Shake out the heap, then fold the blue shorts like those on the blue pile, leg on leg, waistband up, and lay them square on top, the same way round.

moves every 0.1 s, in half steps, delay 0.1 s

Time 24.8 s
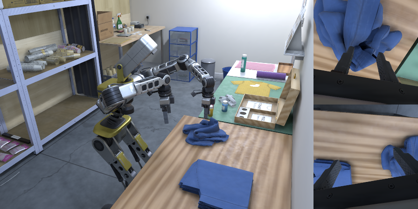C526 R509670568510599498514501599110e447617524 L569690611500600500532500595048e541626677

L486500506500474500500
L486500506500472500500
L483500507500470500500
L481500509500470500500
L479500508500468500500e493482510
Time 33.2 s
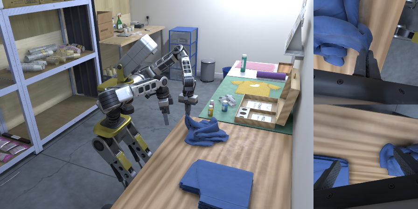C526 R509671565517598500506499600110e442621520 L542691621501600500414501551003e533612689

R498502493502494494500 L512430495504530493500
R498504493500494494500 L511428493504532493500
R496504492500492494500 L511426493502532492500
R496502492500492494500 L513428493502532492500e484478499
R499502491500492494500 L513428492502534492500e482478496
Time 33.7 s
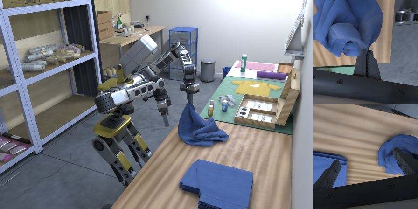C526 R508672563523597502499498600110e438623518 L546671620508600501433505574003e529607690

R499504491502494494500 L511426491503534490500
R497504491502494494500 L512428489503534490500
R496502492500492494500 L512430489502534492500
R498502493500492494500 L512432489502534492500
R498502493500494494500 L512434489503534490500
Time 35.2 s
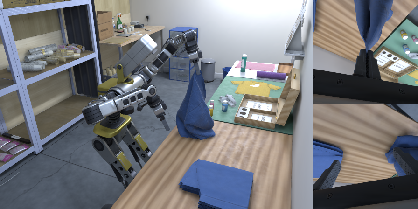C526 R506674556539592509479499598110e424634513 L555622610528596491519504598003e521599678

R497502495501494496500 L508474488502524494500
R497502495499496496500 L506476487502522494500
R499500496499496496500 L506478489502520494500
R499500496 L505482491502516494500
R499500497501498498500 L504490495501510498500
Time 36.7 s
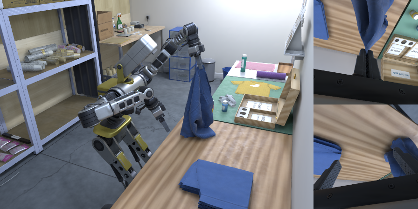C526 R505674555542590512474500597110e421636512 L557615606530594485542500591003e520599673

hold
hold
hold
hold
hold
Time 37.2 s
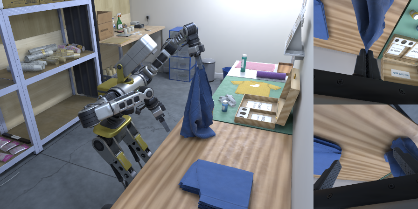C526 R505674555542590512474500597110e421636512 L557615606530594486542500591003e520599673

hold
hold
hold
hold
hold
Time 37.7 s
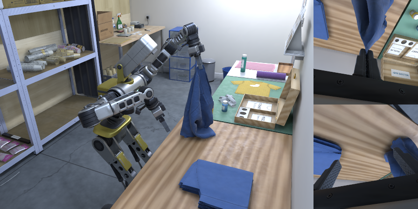C526 R505674555542590512474500597110e421636512 L557615606530594486542500591003e520599673

hold
hold
hold
hold
R500494500e499488502 L500492500e495488503
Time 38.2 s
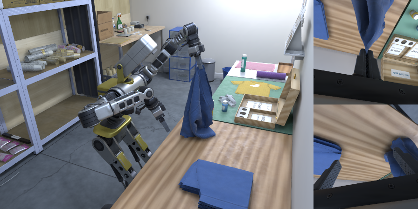C526 R505674555542590512474500597110e421636512 L557615606530594486542500591003e520599673

R500482500e499476502 L500480500e495476503
R500468500e500466500 L498466499e499466502
R500458500e500458500 L498458499e499458502
R500450500e500454500 L500450500e497454497
R500446500e502454501 L500444500e495456494
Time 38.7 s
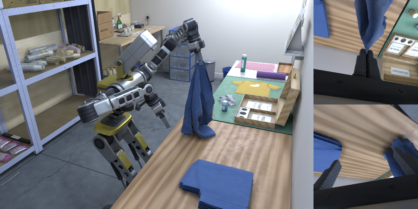C526 R505666555542590512474500597110e421627512 L557607606530594485542500591003e519589673

R500452500e502456501 L500450500e499456497
R500456500e500456500 L500454500e500456500
R499454502e500456500 L500454500e500456500
R499456502e500456500 L498456499e499456502
R500458500e500456500 L498456499e499456502
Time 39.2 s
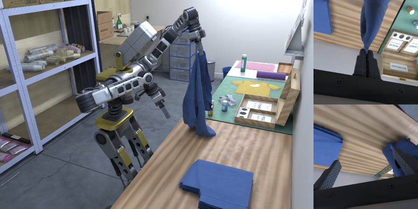C526 R505651555542590512474500597110e421614512 L557592606530594486542500591003e519577672

R500458500e498456499 L500456500e499456502
R500458500e500456500 L500454500e499456502
R498456499e500456500 L499454502e499456502
R498458499e500456500 L499458502e501458503
R500468500e498460499 L500466500e504460508
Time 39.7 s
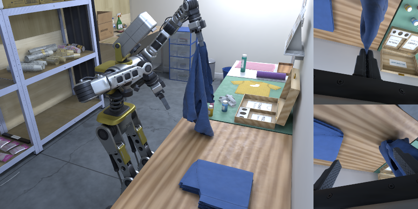C526 R505640555542590512474500597110e421602512 L557581606530594486542500591003e519565673

R500482500e500472500 L500480500e504472508
L500492500
R500498500
hold
hold
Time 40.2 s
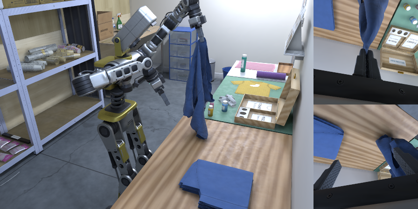C526 R505637555542590512474500597110e421598512 L558578606530594486542500591003e520561673

hold
hold
hold
hold
hold
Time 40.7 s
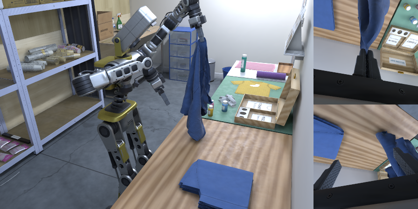C526 R505637555542590512474500597110e421598512 L557577606530594485542500591003e520561673

hold
hold
hold
hold
hold
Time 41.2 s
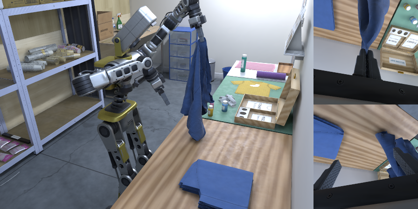C526 R505637555542590512474500597110e421598512 L557577606530594486542500591003e520561673

hold
hold
hold
hold
hold
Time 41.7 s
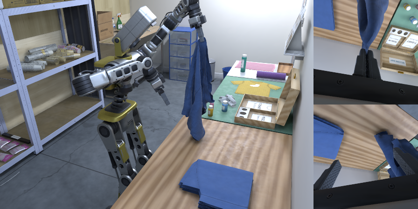C526 R505637555542590512474500597110e421598512 L557577606530594486542500591003e520561673

hold
hold
hold
hold
hold
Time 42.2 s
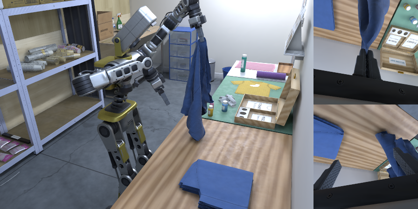C526 R505637555542590512474500597110e421598512 L557577606530594486542500591003e520561673

hold
hold
hold
hold
hold
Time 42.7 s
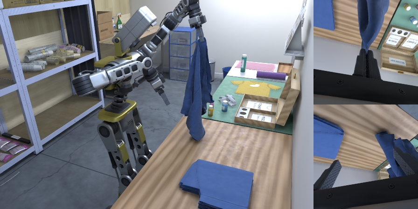C526 R505637555542590512474500597110e421598512 L557577606530594486542500591003e520561673

hold
hold
hold
hold
hold
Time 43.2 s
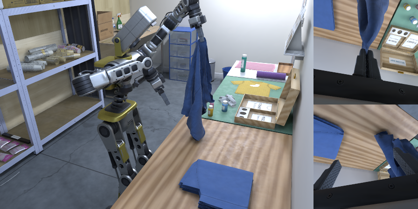C526 R505637555542590512474500597110e421598512 L557577606530594486542500591003e520561673

hold
hold
hold
hold
hold
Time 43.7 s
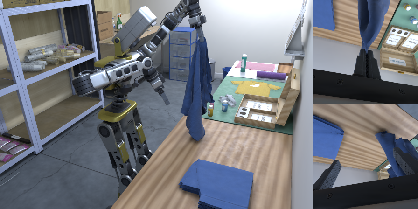C526 R505637555542590512474500597110e421598512 L557577606530594486542500591003e520561673

hold
hold
R503506499510512501470 L498498499503510499500
R507512498520526502500 L498498499506518495500
R507514498522530503500 L500500500508522496500
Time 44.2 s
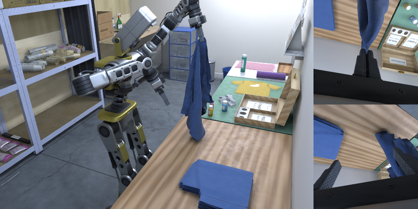C526 R506638555542589514483492598080e420599512 L557577606531594485548498587003e520561673

R506514500522530503500 L500498500508522496500
R508514501524528503500 L499498502507522498500
R507514498524528503500 L497498501507522498500
R507514498522530503500 L500498500506520495500
R506514500522530503500 L500498500506520495500
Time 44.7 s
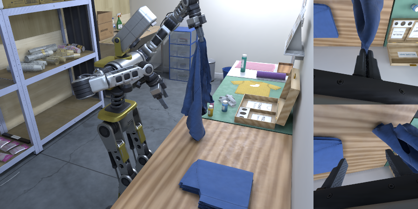C526 R508642554545587522512470595080e419603511 L557577606531594485565491575003e521562673

R506512500522528503500 L500498500508522496500
R507512498522528503500 L500498500508522496500
R507514498522530503500 L498498499508522496500
R509514499522530503500 L497498501508520496500
R509512499522528503500 L500498500508520496500
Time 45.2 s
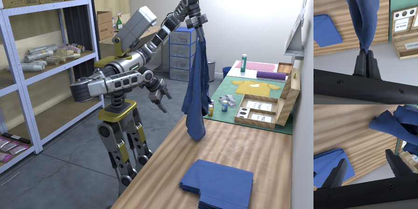C526 R510646554549583527538452579080e417606511 L557577606531594485579483559003e521563673

R507512498522528503500 L500500500507522498500e496498499
R507512498522530503500e487502500 L498500499507522498500
R507512498522530503500 L498496499508522496500
R507510498523528501500 L498496499508522496500
R507512498524528503500 L500498500508520496500
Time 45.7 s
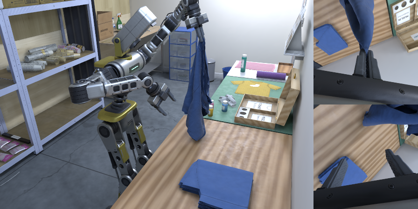C526 R512649554554579530557440556080e415608511 L557577606531594485588478542003e521563673

R507512498525524506500 L500500500508520496500
R506512500529520509500 L497500501508522496500
R505512504530516512500 L497498501508522496500
R507512504530514512500 L500498500508522496500
R508512507532514512500 L500498500507522498500
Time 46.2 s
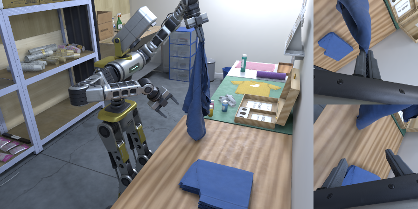C526 R514652554554574540572434523080e415610511 L557577606531594485594472520003e522563673

R508510507532514512500 L500498500507520498500
R508510509532514512500 L500498500508520496500
R510510509532514510500 L498498499508522496500
R509510511532514510500 L498498499506522495500
R511508512532514512500 L498498499506522495500e498496506
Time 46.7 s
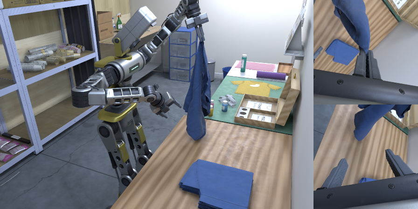C526 R517655556553566553579439496080e418612510 L557577606531594485595469501003e522564672

R511508512532514512500 L499498502508522496500
R511508512532514512500 L499498502508520496500
R510510514532514512500 L500498500508520496500
R512510514532514512500 L500498500508522496500
R512508514532514512500 L498498499507522498500
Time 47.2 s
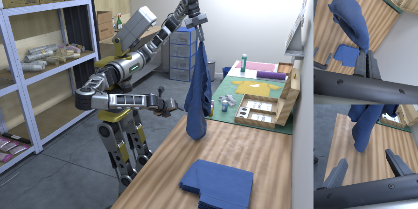C526 R520658560554554565583455468080e421615510 L557577606532594485592466479003e522564673

R515508513532514512500 L500498500508520496500
R514508515532514512500 L500498500508520496500
R514508515532514510500 L498500499508522496500
R514508515532514510500 L498500499508522496500
R514508515532514512500e513514500 L497498501508522496500
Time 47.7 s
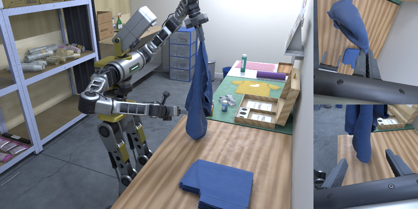C526 R524660564558537572581481444080e425619510 L557577606532594485583465457003e523564672

R514506515532514512500e515512500 L499496502508522496500
R512506514530512512500e510520501 L499498502505520497500
R508504509519508506500e504518501 L500498500503512499500
R504502501506504502500 L500498500503504499500
R500500500
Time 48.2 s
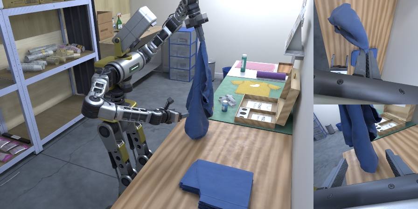C526 R527662567562527573576500435080e427623510 L557577606531594485576466444003e523564672

hold
hold
hold
hold
hold
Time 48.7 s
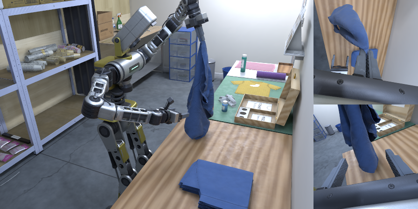C526 R527662567562527573576500435080e427623510 L557577606531594485576466444003e523564672

hold
hold
hold
hold
hold
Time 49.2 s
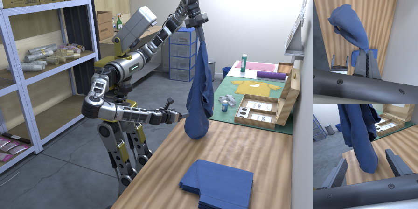C526 R527662567562527573576500435080e427623510 L557577606531594485576466444003e523564672

hold
hold
hold
R519488500497494501485
R539476498497486503500
R552472500495482503500
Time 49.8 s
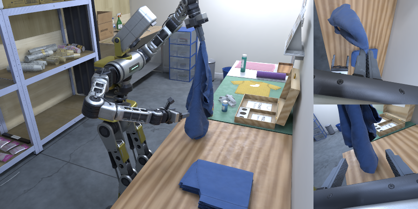C526 R530660567560528575578500438065e432621510 L557577606531594485576466444003e523564672

R557474505495482503500
R559476512495480503500
R560482517495478503500
R558490523495480503500e587488530
R554498530495480503500
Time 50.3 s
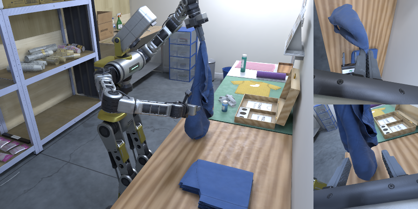C526 R547654570541534584590500456065e455618516 L557577606531594485576466444003e523564672

R550504535495482503500
R544508539496486501500
R538510539498488499500
R531512535500490500500
R518508522
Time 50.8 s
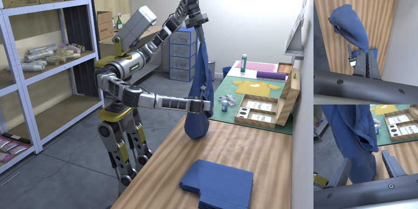C526 R558656580529537588595500469065e473620527 L557577606531594485576466444003e523564672

hold
hold
R499500497498500499500
hold
R500500500500500500500
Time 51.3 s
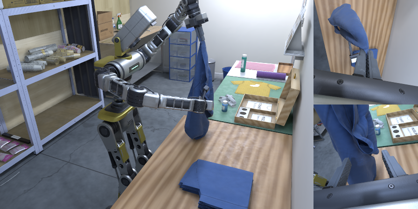C526 R559656581528537588595500470065e474620528 L557577606531594485576466444003e523564672

hold
hold
hold
hold
hold
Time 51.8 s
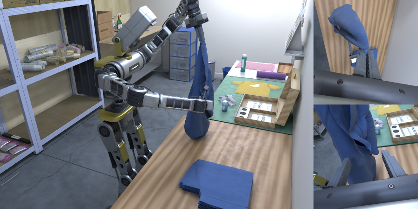C526 R559656581528537589595500470065e474620528 L557577606531594485576466444003e523564672

hold
R505504510
R510508520
R512512529
R513514533
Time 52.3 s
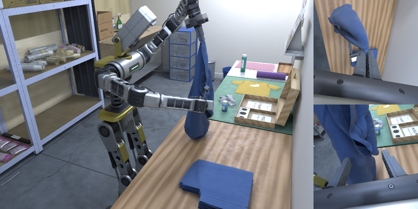C526 R561657584528537589595500470065e476621530 L557577606531594485576466444003e523564672

R514516534
R515516532
R514514530e517502518
R511510525
R507504513
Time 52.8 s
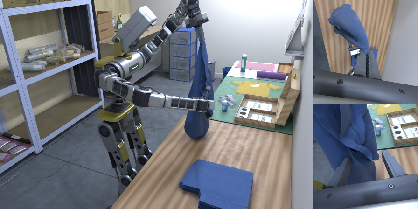C526 R565662594528537589595500470065e481623535 L557577606531594485576466444003e523565672

R501502503
hold
hold
hold
hold
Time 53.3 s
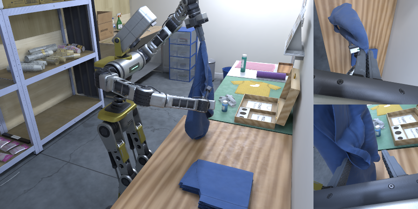C526 R565662594528537589595500470065e481623535 L557577606531594485576466444003e523565672

R500500500500500500460
R500500500500500500460
R500500500500500500460
R500500500500500500490
R500500500500500500495
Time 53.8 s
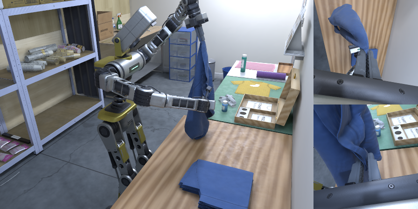C526 R565662594528537588595500470005e481623535 L557577606531594485576466444003e523565672

hold
hold
hold
hold
hold
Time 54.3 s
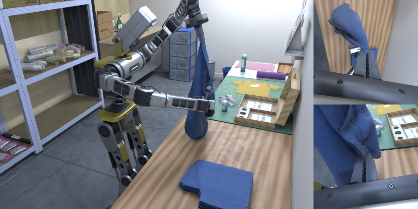C526 R565662594528537589595500470003e481623535 L557577606531594485576466444003e523565672

hold
hold
hold
hold
hold
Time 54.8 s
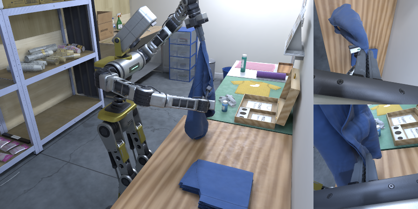C526 R565662594528537589595500470003e481623535 L557577606531594485576466444003e523565672

hold
hold
hold
hold
R491492489496502501500 L499500502496492501500
R483484476492506499500 L500502506492484504500
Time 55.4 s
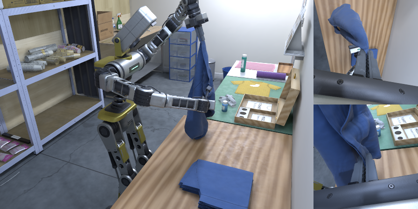C526 R565662593529538588595500469003e480622534 L557577606532594485577465447003e523565673

R477478466490508499500 L501502511492482504500
R477478466487506500500 L501502509492482504500e501498517
R478476464487506500500 L501504509490478505500e500498519
R476474463487508500500 L501504511488476505500e502500521
R474470462485508500500 L503504511488476505500
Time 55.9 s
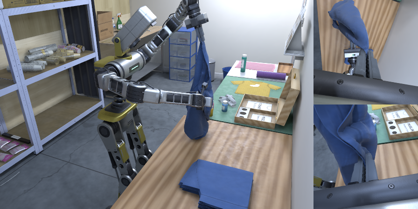C526 R559656584534547582593496463003e470612525 L557578608531594483587465464003e524565678

R473468460485508500500 L502504513487474507500
R473466460483510501500 L502504513487472508500
R472464462483510501500 L502504513487472507500
R472460464484510499500e457444491 L502506513487472507500
R472460464484510499500 L502506513487470508500
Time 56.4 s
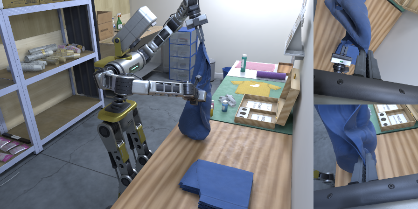C526 R551647573541558570589489456003e458599520 L558580612530593479594468492003e526566684

R474456464481510500500 L504504514485468508500
R475454467481510500500 L504504514486468506500
R475452473481510500500 L503506516486468506500e498500527
R476452476481510500500 L503506516485468508500e498500527
R476450476481510500500e464462508 L503504516485468508500e500502525
